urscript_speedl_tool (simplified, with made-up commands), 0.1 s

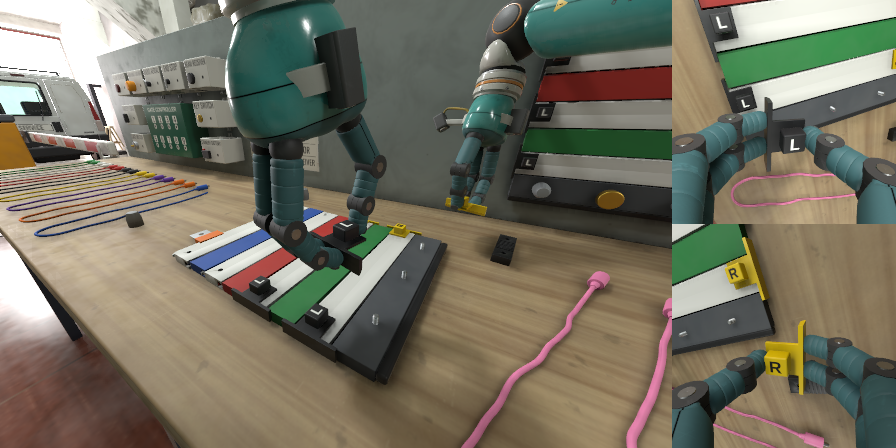R 199 119 362, -20 96 -18, 70 27 66, 24, tips 0 -20 145, 12 22 146, -12 22 146. L 3 91 186, 20 96 19, 71 -28 65, 25, tips 0 21 145, 12 -20 146, -12 -20 146. Base. Head 0 24. Camera 1056, 0 41 91, 100 0 0

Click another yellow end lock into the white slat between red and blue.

right: speedl(in_tool([0.000, 0.000, 0.000, 0.00, 0.00, 0.00]), a=5)
right: rq_move(236)
right: set_thumb([0.000, 0.000, 0.000])
right: set_index([0.000, 0.000, 0.000])
right: set_middle([0.000, 0.000, 0.000])
left: speedl(in_tool([0.000, 0.000, 0.000, 0.00, 0.00, 0.00]), a=5)
left: rq_move(236)
left: set_thumb([0.000, 0.000, 0.000])
left: set_index([0.000, 0.000, 0.000])
left: set_middle([0.000, 0.000, 0.000])
set_base([0.164, 0.138, 0.48])
set_head([0.00, 0.00])
